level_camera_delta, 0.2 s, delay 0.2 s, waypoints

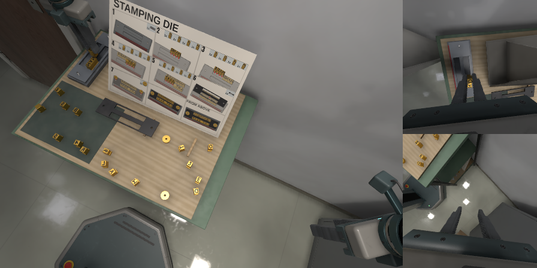R 344 512 -32, 0 100 1, 98 0 18, 50. L -304 623 520, 11 99 -6, 92 -12 -38, 15. Base. Camera 717, 10 94 34, 99 -10 0

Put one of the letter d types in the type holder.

R500500499500499500500 L501504507501503500485 B500500500
